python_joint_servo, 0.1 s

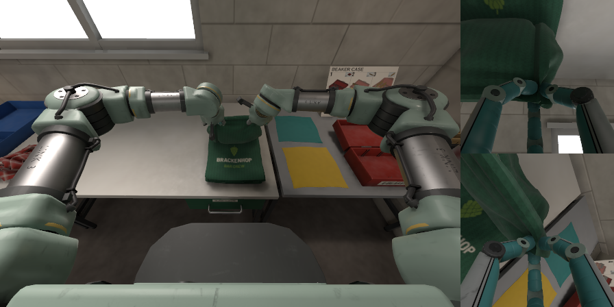R joints 95 28 -101 98 -152 82 -65, 661 -114 1056, 65 0 -76, 40 -85 34, 4, tips 0 -10 146, 7 5 146, -11 1 147. L joints 93 21 -98 95 77 -87 49, 661 67 1056, 65 0 -76, -39 86 -34, 5, tips 0 10 145, 11 -2 143, -5 -9 144. Torso joints 434. Base. Head 0 49. Camera 106 0 1466, 66 0 -75, 0 -100 0
right.servo_j([1.653, 0.487, -1.761, 1.709, -2.644, 1.435, -1.130])
right.gripper.move(0.004)
right.move_thumb(0.000, -0.010, 0.146)
right.move_index(0.007, 0.005, 0.146)
right.move_middle(-0.011, 0.001, 0.147)
left.servo_j([1.623, 0.373, -1.717, 1.654, 1.336, -1.522, 0.849])
left.gripper.move(0.005)
left.move_thumb(0.000, 0.010, 0.145)
left.move_index(0.011, -0.002, 0.143)
left.move_middle(-0.005, -0.009, 0.144)
torso.move(0.434)
base.move(0.000, 0.000, 0.000)
head.move(0.000, 0.850)

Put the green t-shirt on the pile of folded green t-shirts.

right.servo_j([1.623, 0.505, -1.783, 1.788, -2.678, 1.462, -1.077])
right.gripper.move(0.044)
right.move_thumb(0.000, 0.021, 0.123)
right.move_index(-0.030, -0.017, 0.107)
right.move_middle(0.031, -0.018, 0.106)
left.servo_j([1.593, 0.387, -1.741, 1.732, 1.330, -1.551, 0.925])
left.gripper.move(0.033)
left.move_thumb(0.000, -0.019, 0.123)
left.move_index(-0.022, 0.013, 0.114)
left.move_middle(0.025, 0.014, 0.112)
